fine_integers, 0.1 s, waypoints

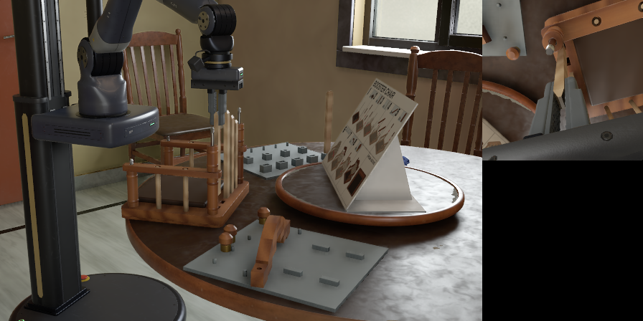R 559 -266 245, 0 0 -100, -99 -13 0, 9. Base. Camera 1131 -1525 535, -36 89 -27, 93 38 1
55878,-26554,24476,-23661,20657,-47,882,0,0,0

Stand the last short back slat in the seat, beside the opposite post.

55893,-26505,23254,-23529,20826,2,0,39,43,-2
